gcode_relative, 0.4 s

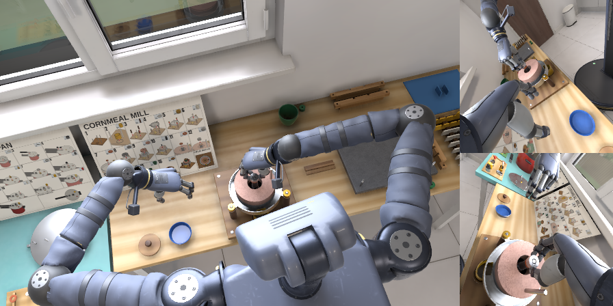R 443 4 184, 0 0 -100, 44 90 0, 17, tips 13 31 123, 24 65 125, 5 61 124, -10 41 57, -22 41 51. L 423 259 212, 0 0 -100, 0 100 0, 70, tips 15 -4 125, 23 -90 126, 7 -89 126, -10 -40 66, -21 -39 60. Base. Camera -73 90 1307, 48 -2 -88, -21 -97 -9

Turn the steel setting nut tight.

T1 G91 G1 X-0.6 Y0.6 Z-0.1 A-0.1 B0.1 C-37.9 S2.2
T1 M100 (thumb) 0.3 -1.1 0.1
T1 M100 (middle) 0.0 1.1 0.1
